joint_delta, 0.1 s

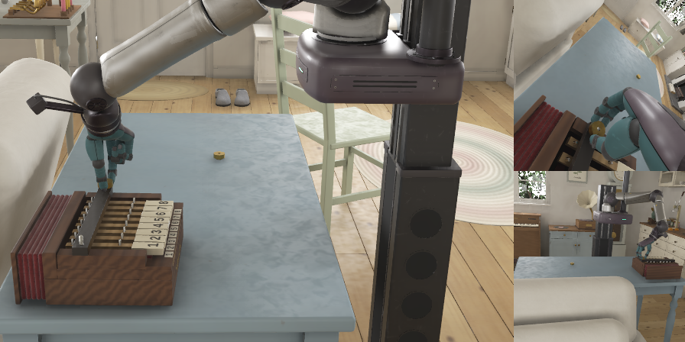R joints -63 82 -56 86 32 56 101, 512 117 901, 0 0 -100, -2 -100 0, 16, tips 12 31 124, 24 62 125, 4 64 125, -10 42 56, -22 42 51. Torso joints 835. Base. Camera 297 1425 1431, -5 -93 -36, -100 4 2

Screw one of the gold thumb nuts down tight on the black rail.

R503500499497500503502486t505509497i500495498m500495498r500500500l501499500 B500500500
